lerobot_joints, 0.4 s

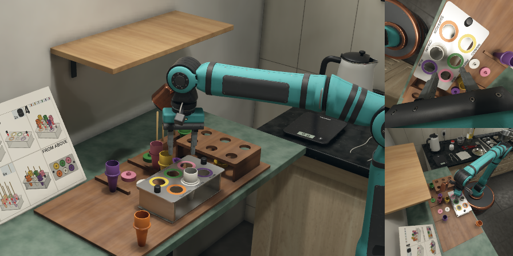R joints -38 -3 94 0 89 67, 511 347 1049, 0 1 -100, 49 87 0, 51. Camera -778 1282 1885, 72 -54 -43, -58 -81 4
{"j1.pos": -37.6, "j2.pos": -2.8, "j3.pos": 93.5, "j4.pos": 0.2, "j5.pos": 89.0, "j6.pos": 66.7, "grip.pos": 47}

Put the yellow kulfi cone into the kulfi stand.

{"j1.pos": -34.4, "j2.pos": 1.1, "j3.pos": 90.2, "j4.pos": -0.2, "j5.pos": 88.5, "j6.pos": 48.9, "grip.pos": 49}
